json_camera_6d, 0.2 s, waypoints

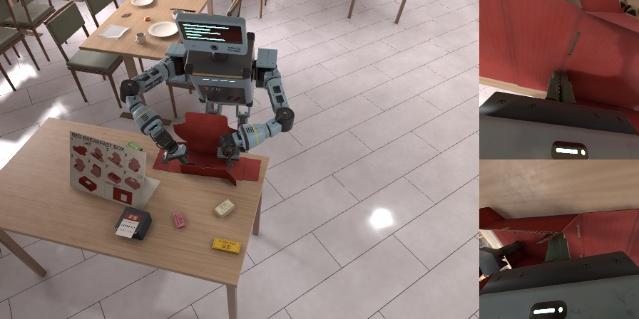R -277 25 1784, 45 62 64, -88 21 42, 0. L -53 18 1830, 3 47 88, -99 -8 7, 3. Base. Camera 1410, 0 -66 -76
{"right": {"position": [-0.277, 0.025, 1.784], "rotation": [-0.132, 0.753, -0.645, -0.881, 0.209, 0.424], "gripper": 0.000}, "left": {"position": [-0.053, 0.018, 1.830], "rotation": [-0.101, 0.880, -0.464, -0.995, -0.075, 0.072], "gripper": 0.003}, "base": [0.000, 0.000, 0.000]}

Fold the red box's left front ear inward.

{"right": {"position": [-0.264, 0.042, 1.774], "rotation": [-0.132, 0.754, -0.644, -0.881, 0.208, 0.425], "gripper": 0.000}, "left": {"position": [-0.052, 0.024, 1.840], "rotation": [-0.093, 0.884, -0.458, -0.995, -0.070, 0.068], "gripper": 0.003}, "base": [0.000, 0.000, 0.000]}
